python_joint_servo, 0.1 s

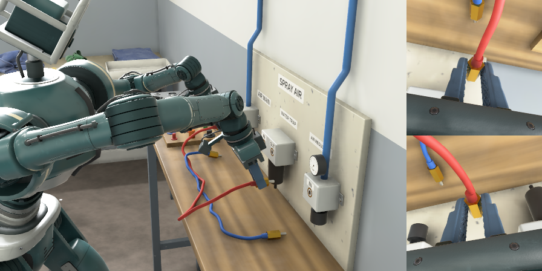R joints 111 13 -109 86 -87 64 -126, 546 12 997, 37 13 -92, -34 94 -1, 20. L joints 18 74 -2 127 64 -98 53, 411 400 989, 43 17 -89, -35 94 1, 20. Torso joints 362. Base. Camera 558 -1040 1528, -13 92 -37, 99 13 -1
right.servo_j([1.944, 0.226, -1.906, 1.503, -1.516, 1.110, -2.204])
right.gripper.move(0.020)
left.servo_j([0.308, 1.288, -0.028, 2.222, 1.108, -1.704, 0.930])
left.gripper.move(0.020)
torso.move(0.362)
base.move(0.000, 0.000, 0.000)

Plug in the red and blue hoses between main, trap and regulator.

right.servo_j([1.963, 0.117, -1.876, 1.455, -1.489, 1.138, -2.154])
right.gripper.move(0.000)
left.servo_j([0.513, 1.236, -0.163, 2.223, 1.126, -1.806, 0.970])
left.gripper.move(0.000)
